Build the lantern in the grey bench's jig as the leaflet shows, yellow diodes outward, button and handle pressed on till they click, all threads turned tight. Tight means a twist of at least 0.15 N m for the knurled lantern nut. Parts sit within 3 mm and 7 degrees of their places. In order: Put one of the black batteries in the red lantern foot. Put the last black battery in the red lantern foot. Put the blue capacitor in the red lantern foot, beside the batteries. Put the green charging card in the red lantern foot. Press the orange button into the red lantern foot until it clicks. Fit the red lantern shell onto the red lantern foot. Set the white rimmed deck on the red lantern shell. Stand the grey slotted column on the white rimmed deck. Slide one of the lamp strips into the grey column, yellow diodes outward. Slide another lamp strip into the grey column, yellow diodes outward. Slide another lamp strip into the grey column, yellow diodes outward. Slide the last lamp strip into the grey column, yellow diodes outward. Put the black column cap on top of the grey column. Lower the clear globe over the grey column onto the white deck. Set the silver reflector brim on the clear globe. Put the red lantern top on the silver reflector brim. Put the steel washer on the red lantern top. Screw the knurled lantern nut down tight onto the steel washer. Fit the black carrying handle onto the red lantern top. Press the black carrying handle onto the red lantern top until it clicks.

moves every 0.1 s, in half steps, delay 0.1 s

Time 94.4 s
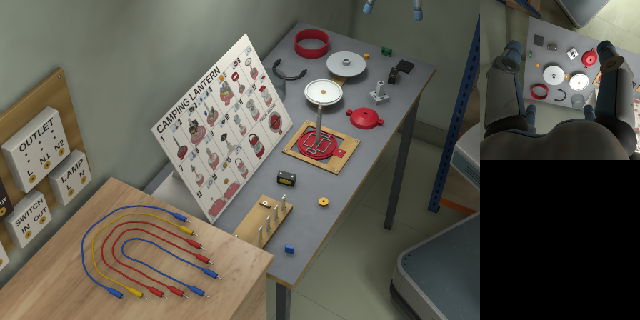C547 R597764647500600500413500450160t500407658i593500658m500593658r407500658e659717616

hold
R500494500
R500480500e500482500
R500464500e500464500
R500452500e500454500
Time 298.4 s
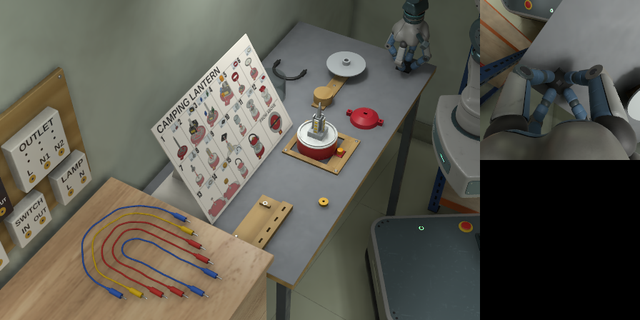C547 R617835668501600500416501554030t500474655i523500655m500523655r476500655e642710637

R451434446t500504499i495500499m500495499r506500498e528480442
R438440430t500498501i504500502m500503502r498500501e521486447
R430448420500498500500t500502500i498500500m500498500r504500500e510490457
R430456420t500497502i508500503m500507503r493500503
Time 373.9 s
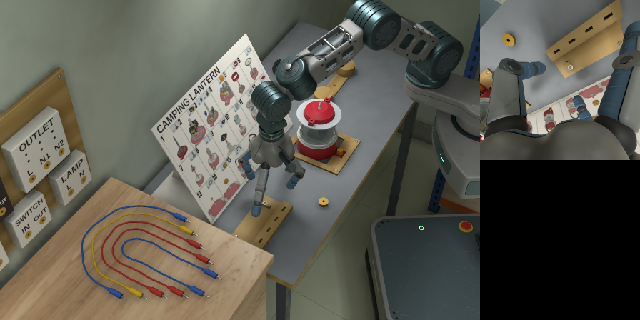C547 R510824537501600501407501538078t500454656i624500638m500551658r376500638e569730572

R486546480498524502500t500512475m500488480
R492534491498514502500t500511483m500487473
R495518497t500511491m500488480
Rt500510498m500489488
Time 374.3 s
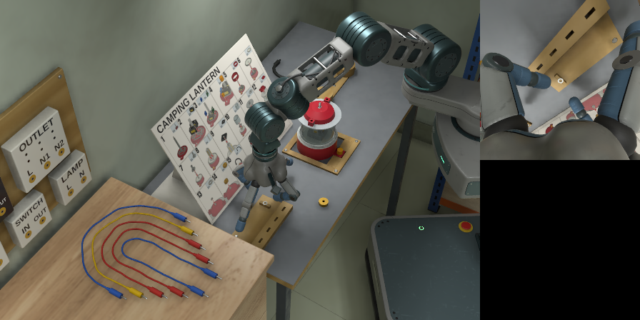C547 R507833532501600500415501552047t500469629i624500638m500535635r376500638e563736566

Rt500512499m500491495
Rt500508500m500488498
Rm500488499
Rt500501499m500497498
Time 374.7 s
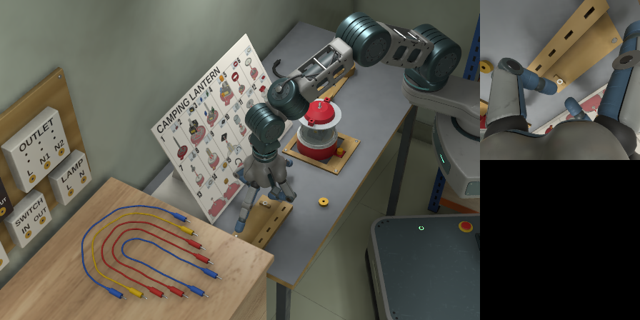C547 R507833532500600500415500552022t500482627i624500638m500523627r376500638e563737566

Rt500507496i496500504m500493494r505500504
Rt500502498i500500501m500497498r501500501
Rt500505497i495500504m500491495r505500504
Rt500499502i502500498m500502503r498500498
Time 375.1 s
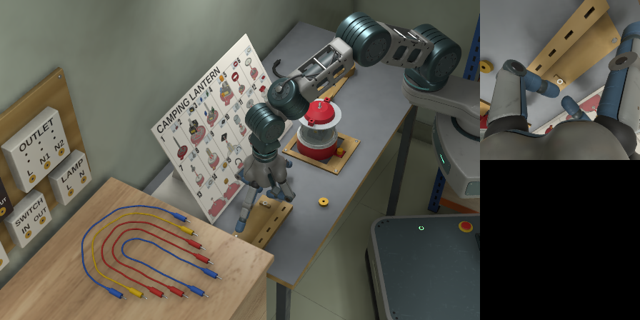C547 R507833532500600500415500552011t500486625i622500640m500516624r378500640e563737566

Rt500502500i499500501m500498500r501500501
Rt500497503i503500497m500503504r496500497
Rt500498502i502500498m500501503
hold
hold
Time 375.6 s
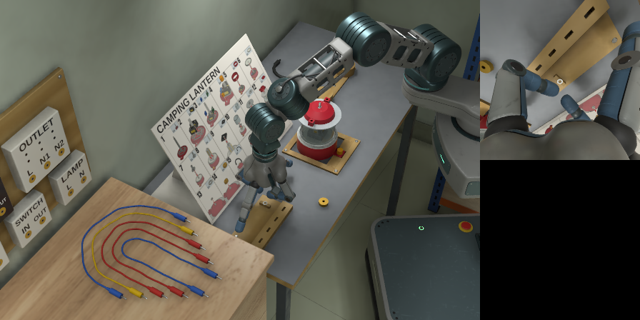C547 R507833532500600500415500552012t500484627i623500639m500516627r376500638e563737566

R500516500
R500538500
R500546500e491524496
R500538500e494526499
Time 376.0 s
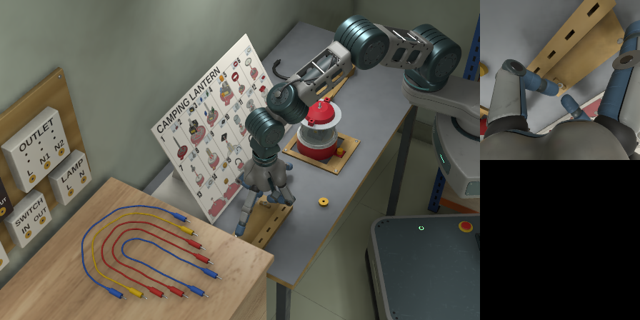C547 R507838532500600500415500552013t500484628i624500638m500516627r376500638e562738566

R500522500e498514500
hold
Ri500500501
hold
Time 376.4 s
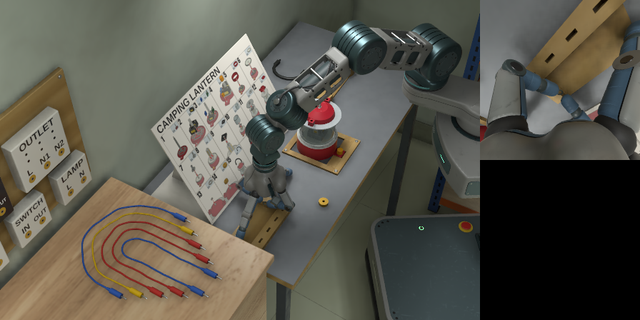C547 R507842532500600500415500552013t500484627i624500638m500516627r376500638e561741565

hold
R500502500
R500504500i501500499
Ri502500498
hold
Ri499500500
Rt500499501i499500501
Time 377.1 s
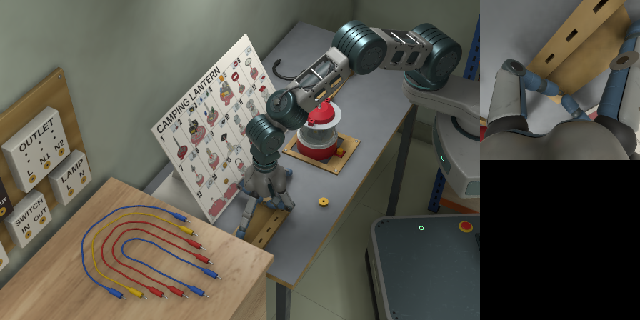C547 R507842532500600500415500552012t500484627i626500637m500516627r376500638e561742565

hold
Rt500504501m500495501
hold
Rt500505500
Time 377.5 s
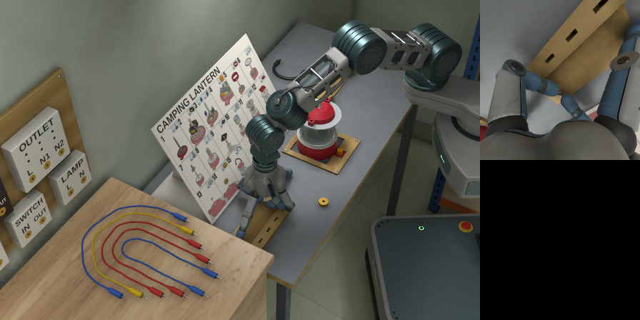C547 R507842532500600500415500552009t500486627i625500637m500514627r376500638e561742565

Rt500505500m500495500
Rt500500501m500499500
R500504502t500501499i498500502m500498498r502500501
Rt500501497i494500505m500496496r505500505
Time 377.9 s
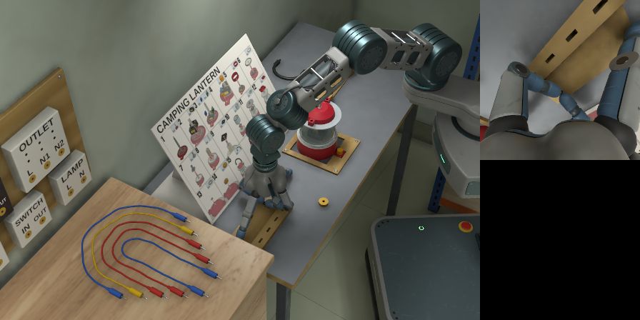C547 R507842532500600500415500552004t500489628i625500638m500511628r376500638e561741565

Ri493500506m500497497r507500506
Rt500502498m500496497r507500505
Ri493500506r507500505
hold
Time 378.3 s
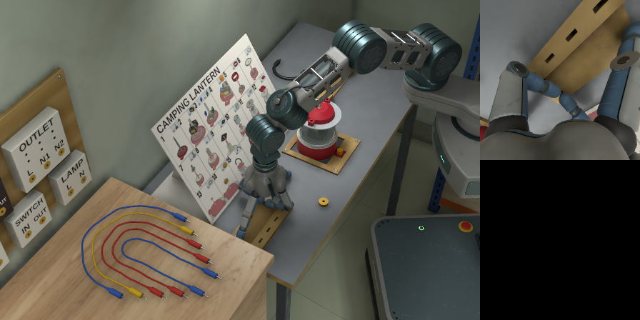C547 R507842532500600499415500552004t500488627i623500639m500511627r380500641e561741565

Rr507500505
hold
R500502500
R500484500i493500505r507500505
R500462500
R502424500i493500505r506500504
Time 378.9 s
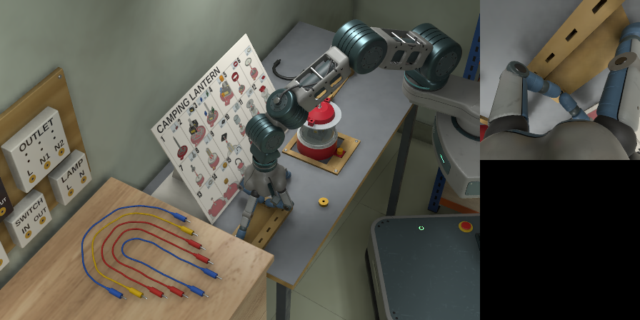C547 R507841532500600500415500552004t500488627i619500642m500511627r385500645e561741566

R503396504i493500505r505500503
R511382516i493500505r505500503
R523384534i493500505r504500503
R539396558i493500504
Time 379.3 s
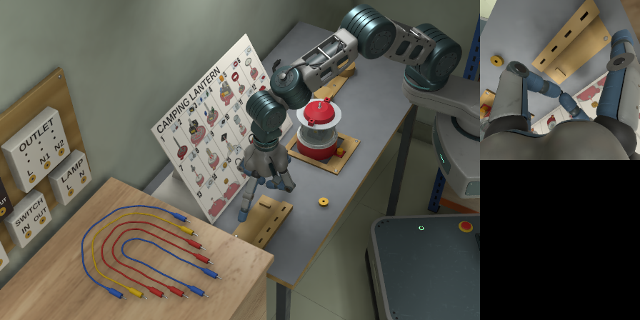C547 R508821533500600500415500552004t500488627i611500649m500511627r391500649e566731569

R553412577i494500504r503500502e564446569
R562428590t500502499r504500503
R567438597
R570452601
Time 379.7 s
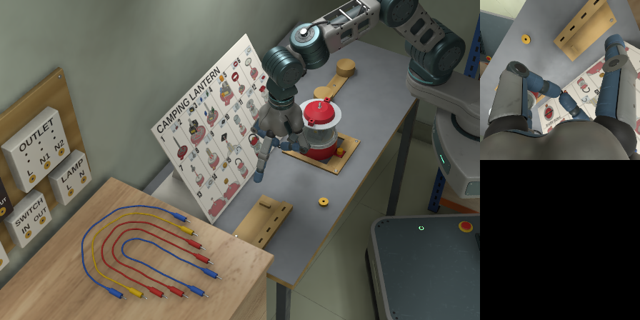C547 R518802548499600499415500552004t500488627i604500653m500511627r395500651e580719582

R571462605i501500499r502500501
R573476608
R573492606
R565518596i499500500
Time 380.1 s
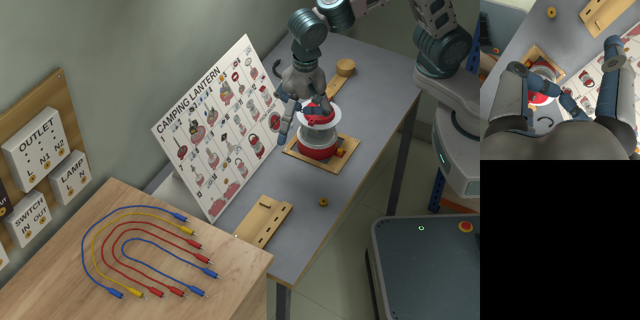C547 R533794569499600499415500552004t500488628i604500653m500511627r398500654e597710598

R554540579
R531546547
R511540516
R502524502
